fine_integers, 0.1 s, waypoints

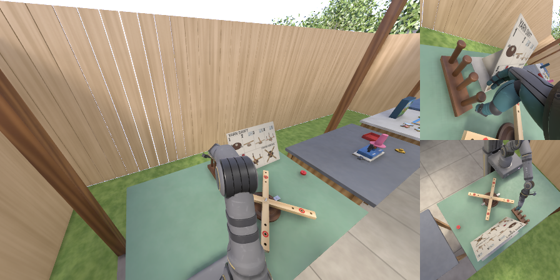R 529 -212 142, 0 1 -100, 51 -86 -1, 48, tips 12 9 104, 18 70 106, 3 70 105. Base. Camera 20 120 727, 75 -36 -55, -44 -90 0
52857,-21231,14191,-30241,-8242,32,4767,1250,926,10427,1787,6952,10555,334,6953,10506,0,0,0

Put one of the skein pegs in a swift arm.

52716,-21271,11093,-30228,-8325,-13,1703,1254,2512,10437,1786,5227,10564,336,5240,10515,60,74,0
